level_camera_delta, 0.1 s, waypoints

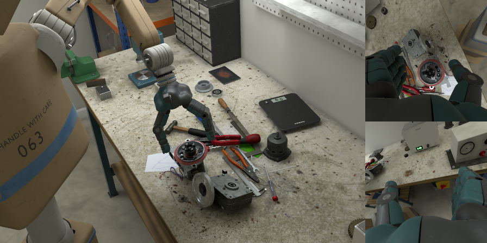R -14 877 334, 71 46 53, 42 32 -85, 156, tips 0 -96 181, 43 93 184, 14 93 184, -14 93 184, -43 93 184. L -69 852 1102, 26 86 -44, -97 25 -7, 124, tips 0 77 180, 43 -73 184, 14 -73 184, -14 -73 184, -43 -73 184. Camera 1046, -6 58 81, 100 10 0

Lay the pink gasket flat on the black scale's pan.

R499499500500500500500 L495506503500502497499t500499500i500500499m500500499r500500499l500500499
